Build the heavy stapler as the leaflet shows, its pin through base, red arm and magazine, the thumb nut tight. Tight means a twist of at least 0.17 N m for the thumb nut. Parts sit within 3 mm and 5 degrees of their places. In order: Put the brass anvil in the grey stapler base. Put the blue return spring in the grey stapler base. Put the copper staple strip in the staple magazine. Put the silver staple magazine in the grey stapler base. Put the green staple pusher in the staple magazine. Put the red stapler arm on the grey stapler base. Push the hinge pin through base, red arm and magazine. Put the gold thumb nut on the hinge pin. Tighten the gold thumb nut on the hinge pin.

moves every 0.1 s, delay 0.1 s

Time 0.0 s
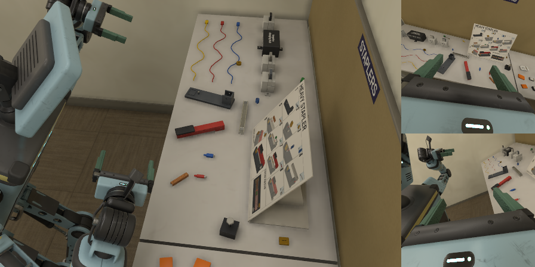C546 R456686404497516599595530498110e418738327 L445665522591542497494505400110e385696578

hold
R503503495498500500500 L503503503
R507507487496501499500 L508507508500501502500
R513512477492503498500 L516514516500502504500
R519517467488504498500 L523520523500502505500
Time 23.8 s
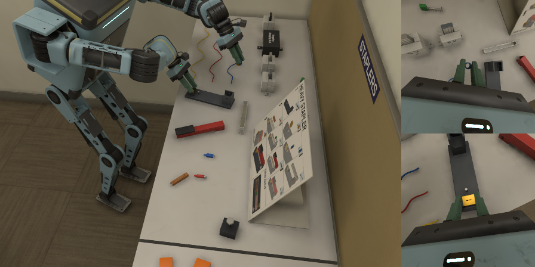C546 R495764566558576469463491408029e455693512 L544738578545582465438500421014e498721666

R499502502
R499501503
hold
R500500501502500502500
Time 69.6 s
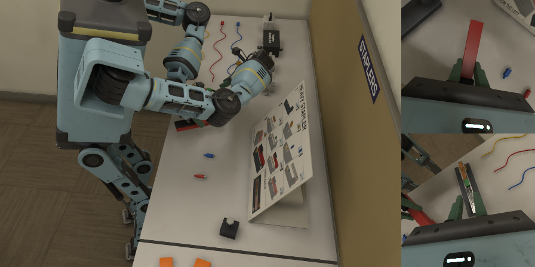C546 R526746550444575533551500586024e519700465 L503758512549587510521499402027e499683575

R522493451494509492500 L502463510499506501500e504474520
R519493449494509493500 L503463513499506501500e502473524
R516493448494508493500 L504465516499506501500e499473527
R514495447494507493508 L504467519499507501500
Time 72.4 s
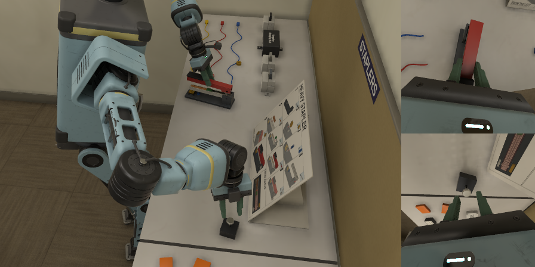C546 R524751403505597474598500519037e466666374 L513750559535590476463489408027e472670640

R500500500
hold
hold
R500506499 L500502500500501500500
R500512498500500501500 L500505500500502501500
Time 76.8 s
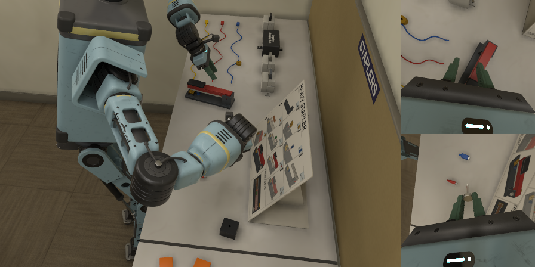C546 R521740451485593533593501538020e477672378 L518746570550586497493500400040e470672641

R497506556513504505500 L522501538500482496500e491499507
R498506556513506504500 L523503541501482497500
R499507555513507504500 L524505542501483497500
R499509556513507504500 L524508542501483497500
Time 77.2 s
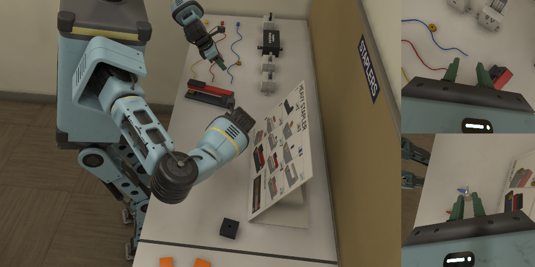C546 R520743476482584552595500532020e487681385 L528746586554584511520500402040e466672644

R499509555513508503500 L523510541502483496500e500505500
R500510555514510502500e514523521 L523511540502482496500e503505497
R500511551514512502500 L521512537502482497500e505508495
R501512548514513502500 L519513534502482497500e507509493
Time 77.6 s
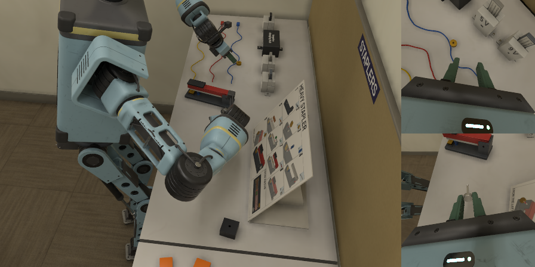C546 R520747500486571569598500520020e495692394 L539751605553580528546500411040e465675645

R501514544514513501500 L515518530502483497500e510512491
R503513538514514499500 L513516526502483497500
R503513532513515499500 L508517520502483498500
R503512527512514499500 L506515513502485498500
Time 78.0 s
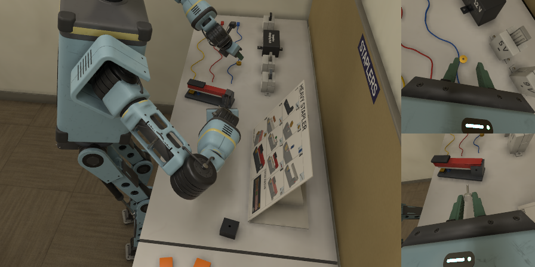C546 R520752520500554584600500500020e497704403 L546758618546577543568501426040e469680641

R503512522512515498500 L503513507502489499500
R503512517512516497500 L501508504502492499500
R503512510511515497500 L500503502
R504512505509514497500
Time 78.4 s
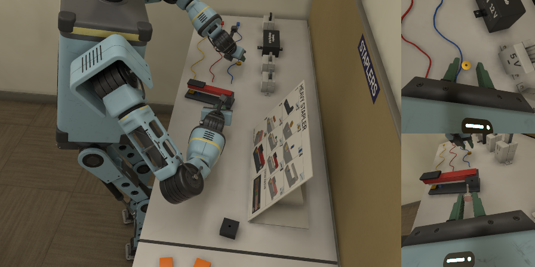C546 R521757531520538591598500479020e486721409 L548763623539575553580501440040e473685636

R504509502507511497500
R503507501504508498500
hold
hold
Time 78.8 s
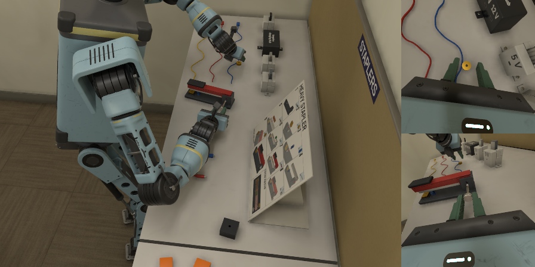C546 R522760533535527590593499463020e470734415 L548763623539575554580501440040e473685636

R500500499500500500500
hold
hold
hold
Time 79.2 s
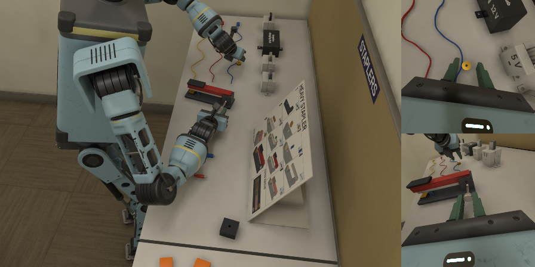C546 R522761533536526589593499462020e469734415 L548763623539575554580501440040e473685636

R501500504 L501507501
R502499507501499500500 L502514503
R502499509 L502517503
R503499509e501503508 L502514503
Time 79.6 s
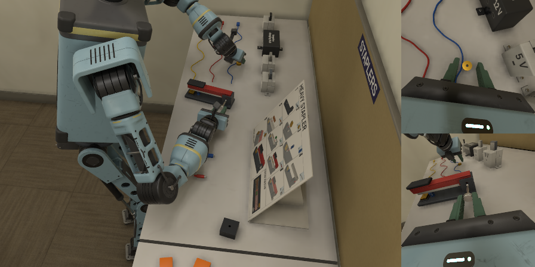C546 R523760535536526590593500463020e470734416 L548767623539575554580501440040e474687635

R503499508e500504509 L501508502
R503500507e501503508 L500502500500500500460
R504501508e502503508 L500500499
R503500508e503503508
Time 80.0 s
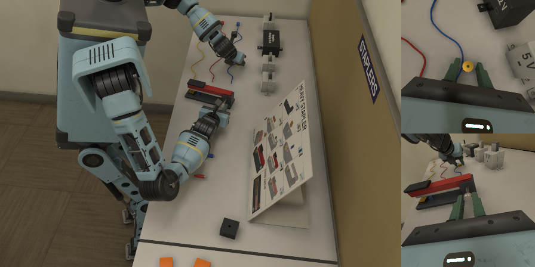C546 R524760538536526590593500463020e471736420 L548770624539575554580501440030e474689634

R503500508e503503507
R503500508e502503508 L500499500
R503500508e502502508 L500495500
R503500508e503502508 L500490501
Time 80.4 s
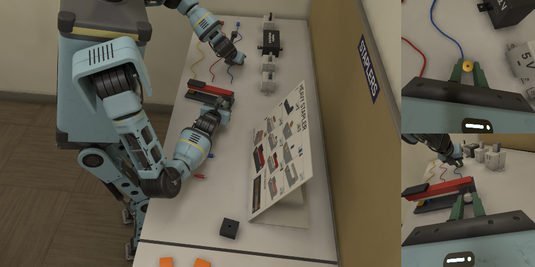C546 R526760542536526590593500463020e472737424 L548770624539575554580501440024e474689634

R503500508e503502508 L500488500
R503500508e502502508 L500490500
R503500507e503501507 L500493500
R503500507e503501506
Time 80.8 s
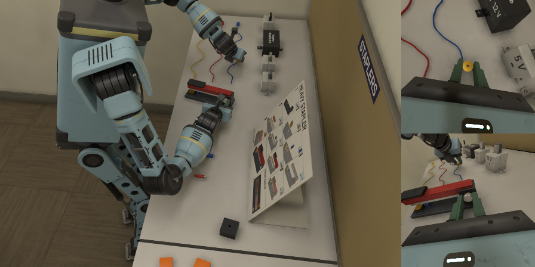C546 R527760545536526590593500463020e473738427 L548765624539575554580501440024e474686635

Re502501504
hold
hold
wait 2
R498500496
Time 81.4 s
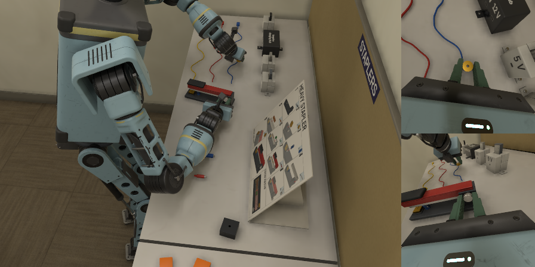C546 R528760546536526590593500463020e474738429 L548765624539575554580501440024e474686635

R496500491
R495500488
R495499488 L500500500
R495499487500499500500
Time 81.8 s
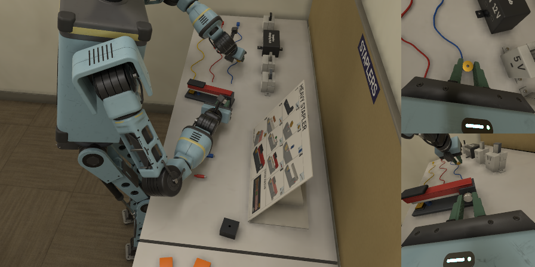C546 R526760543536526590593500463020e472738426 L548765624539575554580501440024e473686635

R495499486
R495499485
R494499485499500500500
R494499486
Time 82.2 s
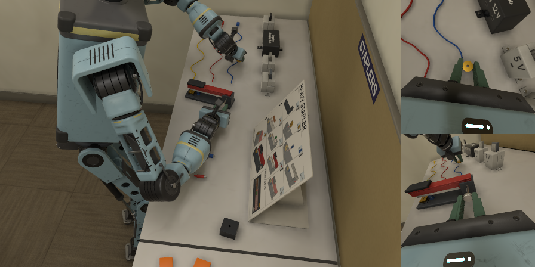C546 R524760536535526590593500464020e471735419 L548765624539575554580501440024e473686635

R495499487499499500500
R497499492
hold
hold
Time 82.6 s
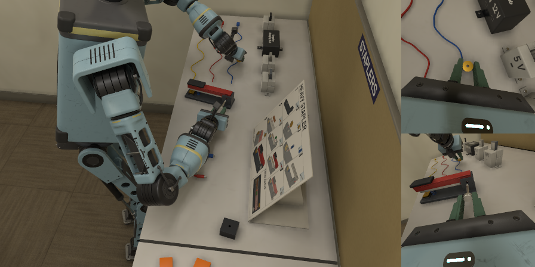C546 R522759532534527590594499465020e470733414 L548765624539575554580501440024e473686635

hold
hold
R502501504501500500500
R504501508501500499500
R504500509
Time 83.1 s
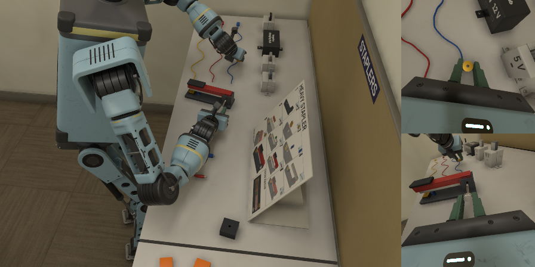C546 R522760533534527590594499465020e471733414 L548765624539575554580501440024e474686635

R503500509
R503500508
R503500508
R503500508
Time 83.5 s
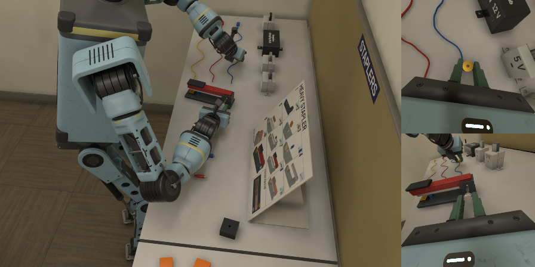C546 R524760537534526590594499465020e472735418 L548765624539575554580501440024e474686635

R503500508
R503499508
R503499507
R503500507
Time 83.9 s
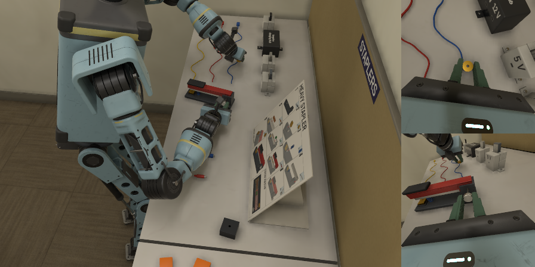C546 R525760540534527590594499465020e473736422 L548765624539575554580501440024e474686635

R503500508501500500500
R503500508
R503499508
R503499508
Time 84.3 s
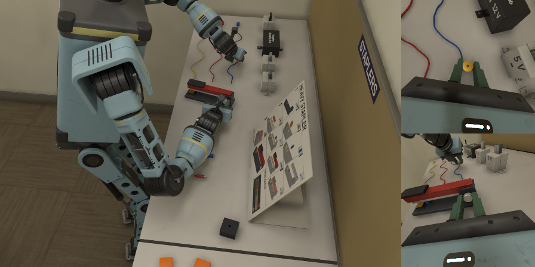C546 R527760544534526590594499465020e474737425 L548765624539575554580501440024e474686635

R503499507
hold
R501499502
hold
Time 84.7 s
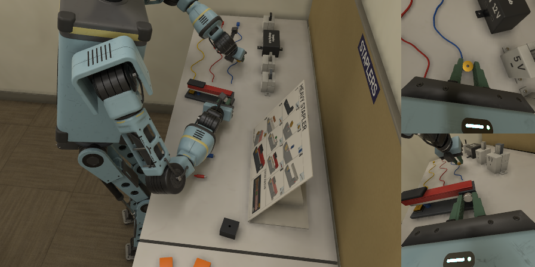C546 R528760546534526590594499465020e475737428 L548765624539575554580501440024e474686635

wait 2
R500500502 L500499499497500501500
R500501503 L499497498494500502500
R500501503 L498495495490500504500
R500502503 L497494490486500506500
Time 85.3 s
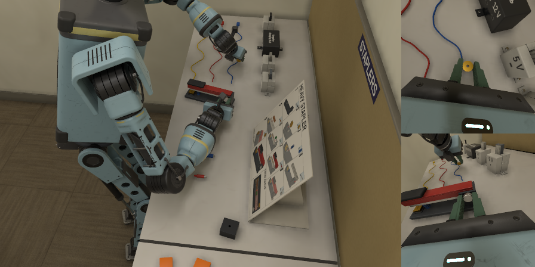C546 R528760546534526590594499465020e475738428 L548764624538577551580500440024e473685636

L497493486484500506500
L497493482484500506500e497491505
L496493479484500507500e499492503
L495494475483500507500e499495502
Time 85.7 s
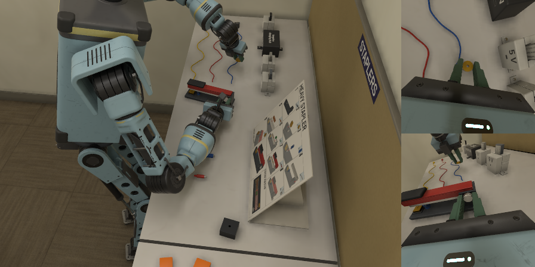C546 R528760547534525590594499465020e475738428 L547762617530590532581494441024e471682639

L494496472483500507500
L495495471483500506500
L494496468483500506500
L493497468483500506500
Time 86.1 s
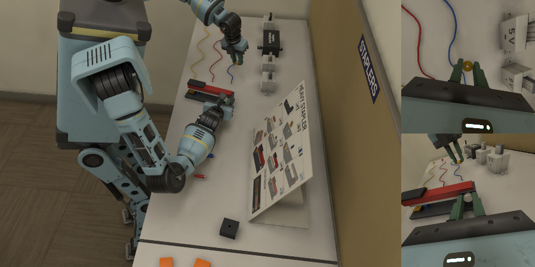C546 R528760547534526590594499465020e475737428 L544759605521597508582487444024e471681639

L494498467483501507500
L494498467483501507500
L494499466483500506500
L494500467483500506500
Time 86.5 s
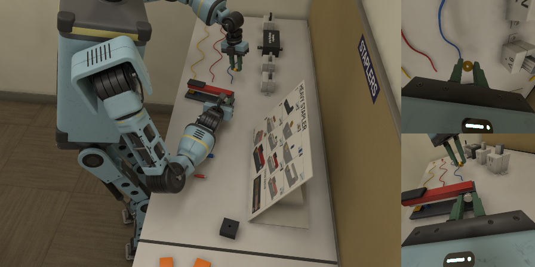C546 R528760547534526590594499465020e475737428 L541758591510598483583482448024e471684638

L494502469483500507500
L494502471484500507500
L494502473484500506500
L495503474483500506500
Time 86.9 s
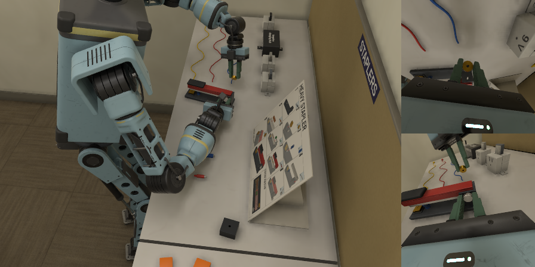C546 R528760547534526590594499465020e475737428 L539758577501591459585478453024e472689635

L496505478483500507500
L496506481483500507500
L497506486484500506500
L498506490486500505500
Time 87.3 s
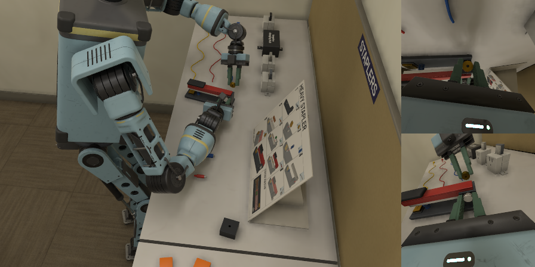C546 R528760547534526590594499465020e475737428 L537760566492578437588476459024e472697631

L499505495489500504500
L499504497493500503500
L499502499496499501500
hold
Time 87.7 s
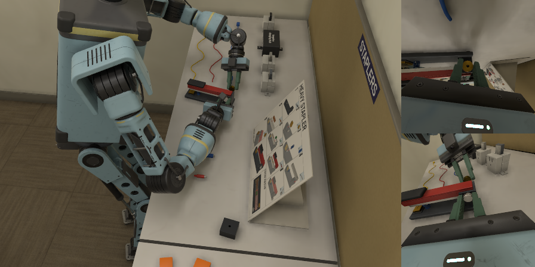C546 R528760547534526590594499465020e475737428 L536762563488565425590475463024e472703627

L500500501500500500500
hold
hold
hold
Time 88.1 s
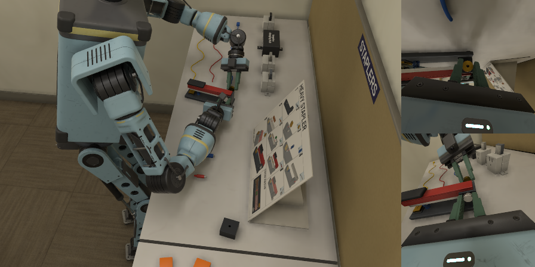C546 R528760547534526590594499465020e475737428 L536762563488565425590474464024e472703627

L499500497500501500500
L498499493
L497499492
L497500493
L498500495
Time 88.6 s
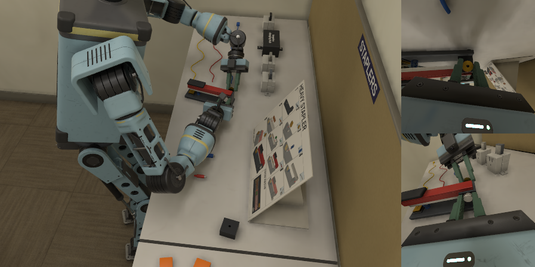C546 R528760547534526590594499465020e475737428 L535762561487565425589474463024e472703627

L498500496
L498500496
R500502502500501501500 L499500496499500499500
R500501502502502505500 L500500498497500494500
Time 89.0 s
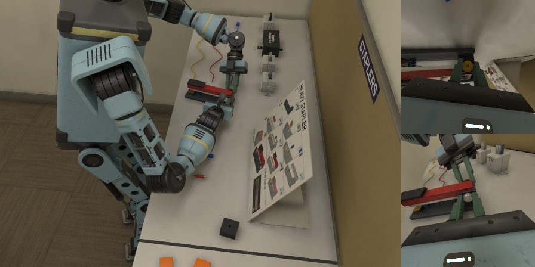C546 R528760547534526590594499465020e475737428 L534762558487565425589474463024e472703627

R500501502503503510500 L500500498494500488500
R500501502505504516500 L500500498491499480500
R500501502508506520500 L500499497489499474500
R500502502508507522500 L500499497488500471500
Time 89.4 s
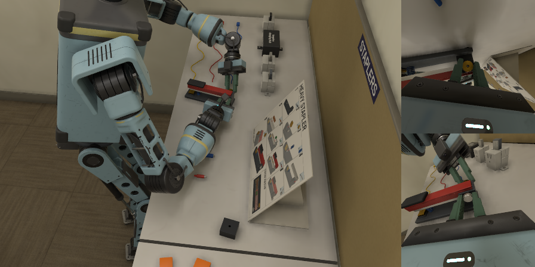C546 R528760547534526590591514462020e474738429 L534762558498560420583456466024e466706630

R500502502508507522500 L500499498488500471500
R500502502508507522500 L500499498487500471500
R500502502508506522500 L500498499488500472500
R500502502506505518500e491505507 L500499499491500477500
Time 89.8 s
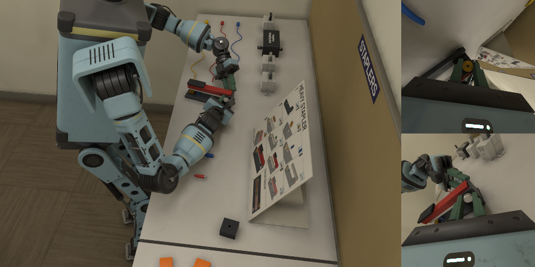C546 R528760547534526590578546457020e469741432 L534761558521540411556420478024e454716632

R499502502504504514500 L500499499493500483500
R499502502502503508500 L499499500496500491500
hold
L500500501
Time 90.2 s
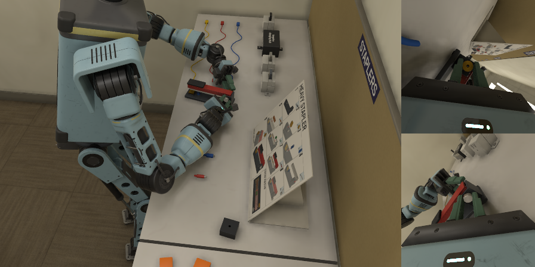C546 R528760547534525590565564458020e466742434 L535761557529524407534407487024e448724628

L500500503
L501500504
L501500506
L501500506500500499500
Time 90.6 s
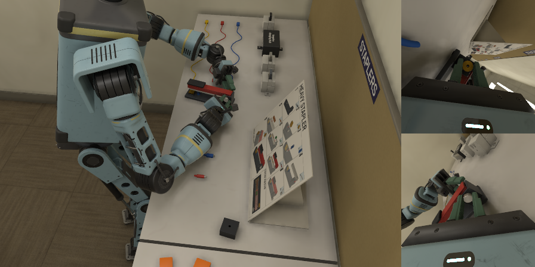C546 R528760547534526590564564458020e466743434 L535761557529524407534407487024e448724628

hold
hold
R499501501497498495514 L501500503503499505510
R499501501495497489500 L500501503506499512500
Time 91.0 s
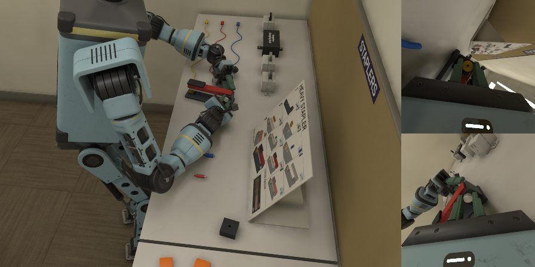C546 R528760547534525590564564458020e466743434 L535761558529523407534407487024e448724627

R499501501493495482500 L499501501509500519500
R499501501491493476500 L499502500510500525500
R499501501489492473500 L500501501511500528500
R500502501489492473500 L499502501511500528500
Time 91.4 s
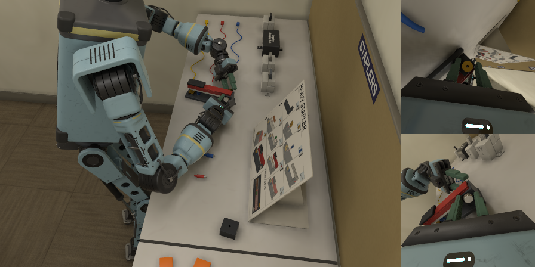C546 R528760547535525590581541458033e469741432 L535762558521541411557421477034e454716632

R499502501489492474500 L499501501511500528500
R499502501489492474500 L498501501511500528500
R500501501490492473500 L499500501511500527500
R501499500490493473500 L499500500511500527500
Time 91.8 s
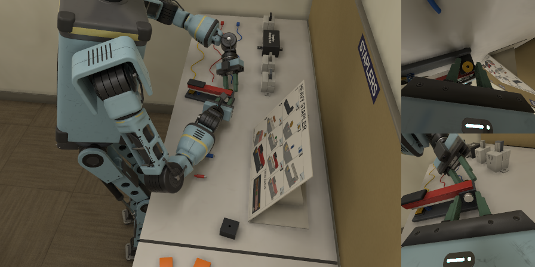C546 R528760547534526590594499465034e474738429 L534762559500560420583456467034e466706631

R501499500490493474500e505497498 L499500500511500528500
R500499501490492474500e502499500 L498500500511500528500
R500500500490492474500 L498500500511500527500
R499500501491492475500e501499500 L499500501511501526500
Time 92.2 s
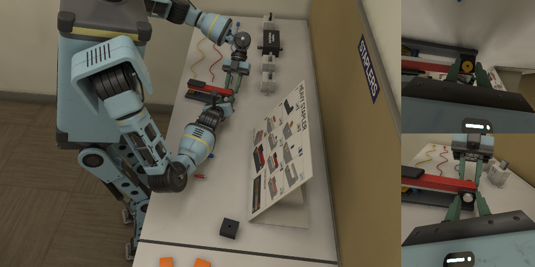C546 R528760547535526590588457479034e476737428 L534762559473567431593499463034e479701620

R500500500492494479500 L499500501509501522500
R500500500495496485500e498501501 L499500500506500515500
R500500500497498492500 L499500500503500508500
R500500501499499498500
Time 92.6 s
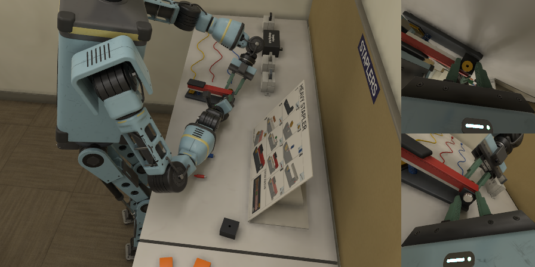C546 R528760547535526590571430493034e476737428 L533762560452563440588534465034e489698603

hold
R500500500 L500501500
hold
hold
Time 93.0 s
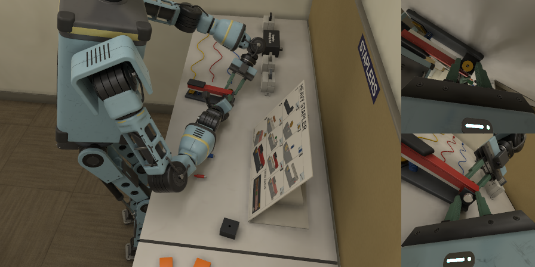C546 R528760547534526590569428494034e477737428 L533762559450563440587536465034e490698601

R500500500503502507466 L500500500498500493466
R500500500506505516500 L501501500495500486500
R499500501511509530500 L501501501491500479500
R499500501516512543500 L501500500489500473500
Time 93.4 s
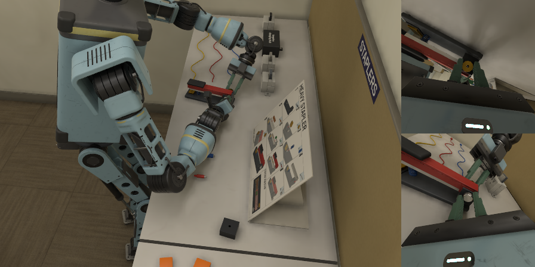C546 R528760547535526590577437488021e475738429 L533762559456565438590526464024e487699608

R499500500519514548500 L501500500488499471500
R499500500519514549500 L501500500488499470500
R499500500519514549500e472513519 L501500500488500470500
R499500500517514547500 L501499500489500471500
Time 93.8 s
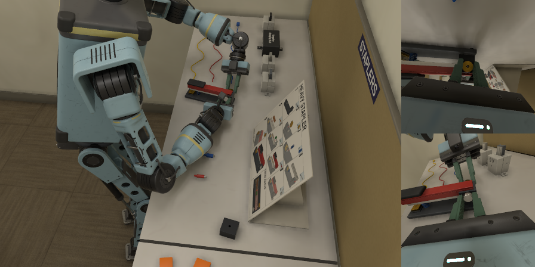C546 R528760547534526591593506464020e466743434 L534762559485566426591480464023e474702626

R499500500513511536500 L500499501491500477500
R499500500508507522514 L500499501494500484511
R499500500501502504500 L499500501498501496500
R500501500495497488500 L499500500503501507500
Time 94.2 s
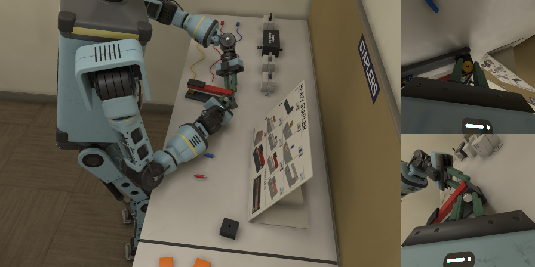C546 R528760547534526591569558458024e456746442 L534762558507556418578446469030e463708632

R501501500490493475500 L500501499506500516500
R501501499488491467500 L500501500508500522500
R501500500487490464500 L498501501510500524500
R500500500486490463500 L498500501510500524500
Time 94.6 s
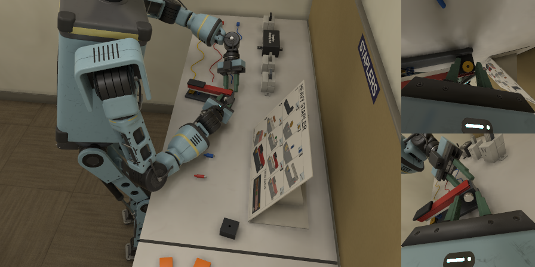C546 R528760547534526590587528459034e461745437 L534762559494562422587466466034e469705629

R500499500486489463500e523489485 L499500500510501524500
R500500500486489463500 L499500500509501524500
R501500499486490463500 L499500500509500524500
R500500500487490465500 L498501501509500523500
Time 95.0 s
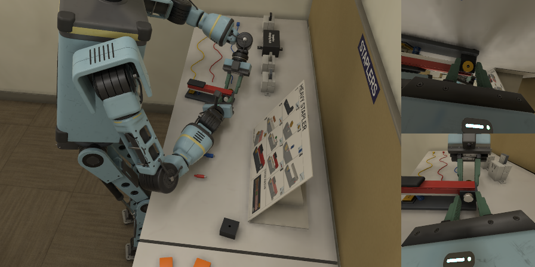C546 R528760547534526590591468474034e470740431 L534762559470567432593504463034e480700619

R500499500489492472500 L499499500508500519500
R500500500493495483466 L500500500505500512466
R500500500499499498500 L500500500501500500500
R500500500505503512500 L500501500496500489500
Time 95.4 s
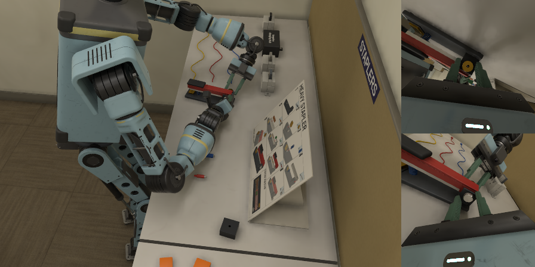C546 R528760547535526590572431492033e475738429 L533762559452563439588533465027e489699604

R500500501511508529500e490505504 L501501501492500479500
R500500500516513543500 L501501500489501473500
R500500500518514549500e475513514 L501500500488500470500
R500500500519514550500 L501500500488500469500
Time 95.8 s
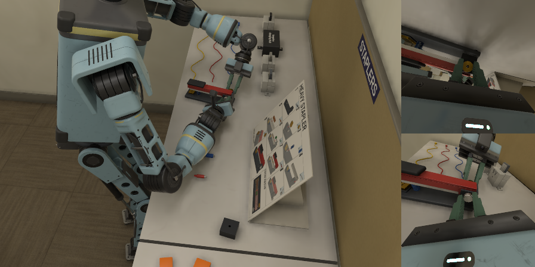C546 R528760547534526590591466476020e471740431 L534762559469567432593505463022e481700618

R499500500519515549500 L501500500488500469500
R499500500518515547500 L501499500488500470500
R499501500513511536500 L500499500491500476500
R499501500507506521514 L500499501494500483512
